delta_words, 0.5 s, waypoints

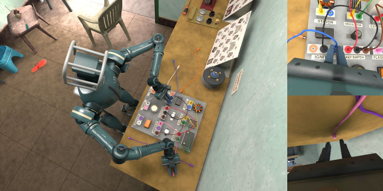R 81 1196 -74, 14 57 -81, 99 -1 17, 27. L 80 1161 414, 52 78 -35, -56 0 -83, 10. Base. Camera 1231, -8 93 36, 100 9 0

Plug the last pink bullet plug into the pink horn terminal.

R right 3 down 21 near 2 tipaway 0 close 25 L left 3 down 21 away 1 tipaway 0 close 10 B500500500
